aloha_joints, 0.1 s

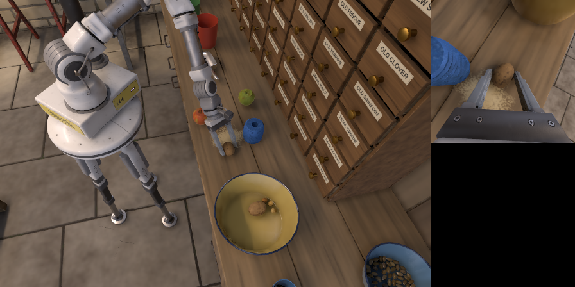R joints -71 63 -43 120 142 8 111, 470 175 22, 52 -19 -83, -35 -94 0, 50. Torso joints 395. Camera 713 -315 888, -28 47 -84, 85 52 0
[-1.247, 1.098, -0.745, 2.088, 2.486, 0.140, 1.939, 0.63, 0.395]

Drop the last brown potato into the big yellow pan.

[-1.248, 1.099, -0.746, 2.089, 2.488, 0.142, 1.940, 0.59, 0.395]
